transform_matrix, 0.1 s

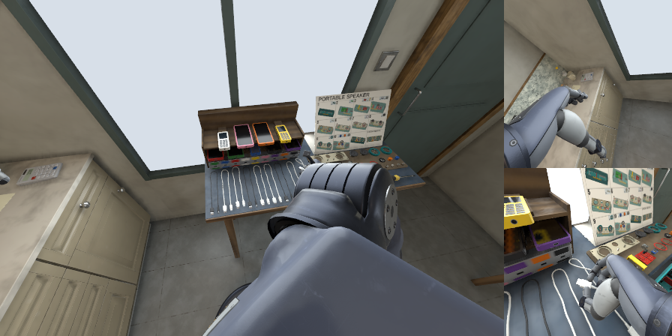R 227 -647 29, 52 -2 -85, -5 -100 -1, 5, tips 18 33 106, 18 59 108, 6 46 63, -10 43 56, -22 42 51. L 607 60 455, 0 0 -100, -100 0 0, 96, tips 15 12 123, 21 -106 124, 4 -106 125, -13 -107 122, -28 -104 102. Base. Head -53 50. Camera 96 -62 691, 39 -51 -76, -79 -61 0
right matrix: 0.850 -0.053 0.524 0.227 -0.051 -0.999 -0.018 -0.647 0.524 -0.011 -0.852 0.029; gripper: 0.005; thumb: 0.018 0.033 0.106; index: 0.018 0.059 0.108; middle: 0.006 0.046 0.063; ring: -0.010 0.043 0.056; little: -0.022 0.042 0.051
left matrix: 0.000 -1.000 0.001 0.607 -1.000 0.000 0.001 0.060 -0.001 -0.001 -1.000 0.455; gripper: 0.096; thumb: 0.015 0.012 0.123; index: 0.021 -0.106 0.124; middle: 0.004 -0.106 0.125; ring: -0.013 -0.107 0.122; little: -0.028 -0.104 0.102
base: 0.000 0.000 0.000
head: -0.917 0.868

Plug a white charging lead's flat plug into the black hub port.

right matrix: 0.828 -0.321 0.459 0.243 -0.276 -0.947 -0.163 -0.656 0.487 0.008 -0.873 0.024; gripper: 0.000; thumb: 0.019 0.042 0.102; index: 0.020 0.050 0.104; ring: -0.010 0.043 0.057
left matrix: 0.000 -1.000 -0.001 0.608 -1.000 0.000 0.000 0.060 0.000 0.001 -1.000 0.454
